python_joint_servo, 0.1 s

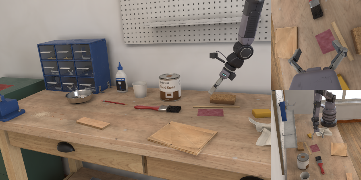R joints -10 51 115 -61 -26 -150, 455 162 113, 34 45 -82, 71 -70 -9, 92. Camera -445 760 477, 91 -28 -30, -32 -94 -9
arm.servo_j([-0.183, 0.892, 2.013, -1.062, -0.455, -2.612])
arm.gripper.move(0.092)

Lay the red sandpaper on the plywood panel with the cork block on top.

arm.servo_j([-0.121, 1.032, 1.915, -1.083, -0.572, -2.801])
